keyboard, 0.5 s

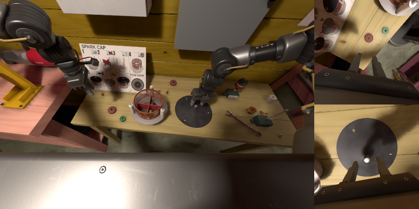R 241 535 337, 0 100 0, 100 0 6, 50. L -328 406 333, 0 100 0, 27 0 -96, 32. Base. Camera 618, 0 85 53, 100 0 0

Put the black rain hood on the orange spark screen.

R> d1 f26
